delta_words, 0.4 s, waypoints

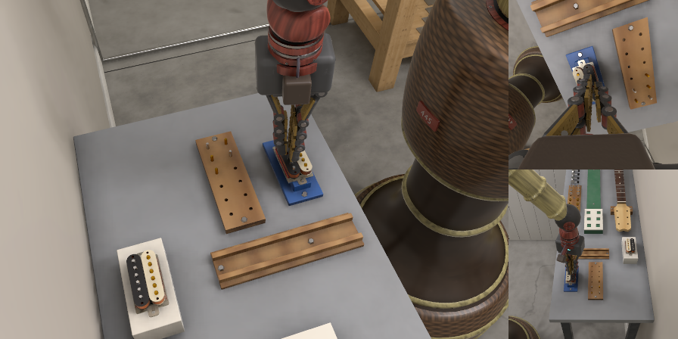R 48 571 474, 1 100 1, -100 1 -5, 3. Camera 644, 0 80 60, 100 0 0

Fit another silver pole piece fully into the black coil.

R right 1 down 4 close 3
